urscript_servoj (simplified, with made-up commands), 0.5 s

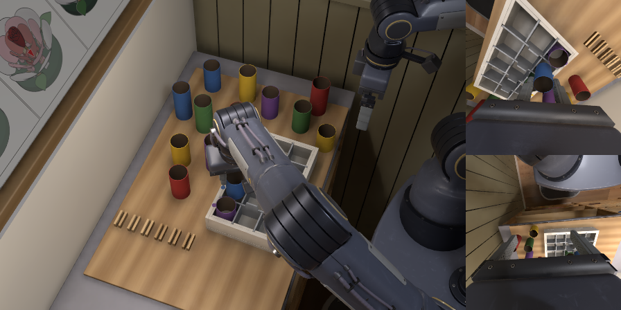R joints -18 -16 4 118 -18 85 25, 260 -212 261, 0 0 -100, 1 100 0, 110. L joints -20 45 18 86 -30 57 -8, 482 -45 119, 8 -14 -99, 85 52 0, 39. Torso joints 501. Base. Camera 235 605 1183, 21 -54 -82, -94 -34 -1
right: servoj([-0.3089, -0.2733, 0.0711, 2.0541, -0.3061, 1.4898, 0.4282])
right: rq_move(0)
left: servoj([-0.3438, 0.7794, 0.3139, 1.5082, -0.5302, 0.9982, -0.1412])
left: rq_move(164)
set_torso([0.501])
set_base([0.000, 0.000, 0.0000])

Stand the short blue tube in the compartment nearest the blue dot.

left: servoj([-0.3413, 0.7966, 0.3038, 1.5239, -0.5403, 0.9652, -0.1343])
left: rq_move(177)
